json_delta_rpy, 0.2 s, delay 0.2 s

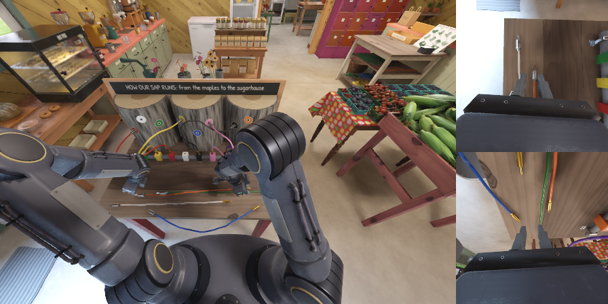R 376 -87 107, 5 -43 -90, 100 9 1, 23. L 380 444 118, 4 50 -86, 100 -9 0, 23. Base. Head 0 50. Camera 50 2 772, 64 0 -77, 0 -100 0

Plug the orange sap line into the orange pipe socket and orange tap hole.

{"right": {"position": {"x": 0.0, "y": -1.0, "z": -0.4}, "rotation": {"roll": -1.3, "pitch": 0.1, "yaw": 0.0}}, "left": {"position": {"x": 10.0, "y": 3.5, "z": -17.1}, "rotation": {"roll": 0.0, "pitch": 0.2, "yaw": 1.1}}}
